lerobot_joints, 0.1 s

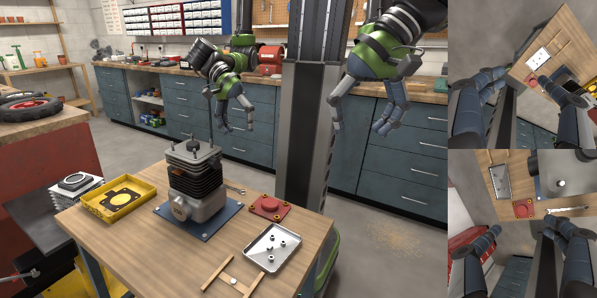R joints -13 -1 107 53 -82 114, 457 -2 279, 4 30 -95, -11 -95 -31, 70, tips 0 -44 146, 12 43 147, -12 42 146. L joints 22 15 108 44 -106 121, 539 321 376, 3 -5 -100, 56 -83 6, 53, tips 0 35 146, 12 -36 146, -12 -36 147. Torso joints 810. Base. Camera 1027 395 549, -70 -56 -44, -61 79 -4
{"right_j1.pos": -13.2, "right_j2.pos": -1.5, "right_j3.pos": 107.0, "right_j4.pos": 53.4, "right_j5.pos": -82.1, "right_j6.pos": 113.5, "right_grip.pos": 55, "right_thumb_x.pos": 0.0, "right_thumb_y.pos": -44.0, "right_thumb_z.pos": 145.6, "right_index_x.pos": 11.5, "right_index_y.pos": 42.8, "right_index_z.pos": 146.7, "right_middle_x.pos": -11.5, "right_middle_y.pos": 42.5, "right_middle_z.pos": 146.4, "left_j1.pos": 22.3, "left_j2.pos": 15.3, "left_j3.pos": 108.0, "left_j4.pos": 44.2, "left_j5.pos": -106.3, "left_j6.pos": 121.4, "left_grip.pos": 42, "left_thumb_x.pos": 0.0, "left_thumb_y.pos": 34.5, "left_thumb_z.pos": 146.1, "left_index_x.pos": 11.5, "left_index_y.pos": -36.1, "left_index_z.pos": 146.4, "left_middle_x.pos": -11.5, "left_middle_y.pos": -36.0, "left_middle_z.pos": 146.7, "t1.pos": 809.8, "forward.pos": 0.0, "left.pos": 0.0, "turn_left.pos": 0.0}

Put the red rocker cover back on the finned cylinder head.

{"right_j1.pos": -20.9, "right_j2.pos": -0.8, "right_j3.pos": 97.9, "right_j4.pos": 47.3, "right_j5.pos": -74.7, "right_j6.pos": 111.7, "right_grip.pos": 55, "right_thumb_x.pos": 0.0, "right_thumb_y.pos": -44.3, "right_thumb_z.pos": 145.6, "right_index_x.pos": 11.5, "right_index_y.pos": 42.4, "right_index_z.pos": 146.9, "right_middle_x.pos": -11.5, "right_middle_y.pos": 42.7, "right_middle_z.pos": 146.6, "left_j1.pos": 22.5, "left_j2.pos": 15.8, "left_j3.pos": 106.3, "left_j4.pos": 40.6, "left_j5.pos": -106.0, "left_j6.pos": 120.9, "left_grip.pos": 42, "left_thumb_x.pos": 0.0, "left_thumb_y.pos": 34.3, "left_thumb_z.pos": 146.0, "left_index_x.pos": 11.5, "left_index_y.pos": -36.1, "left_index_z.pos": 146.5, "left_middle_x.pos": -11.5, "left_middle_y.pos": -36.8, "left_middle_z.pos": 147.0, "t1.pos": 809.8, "forward.pos": 0.1, "left.pos": -0.1, "turn_left.pos": 0.0}
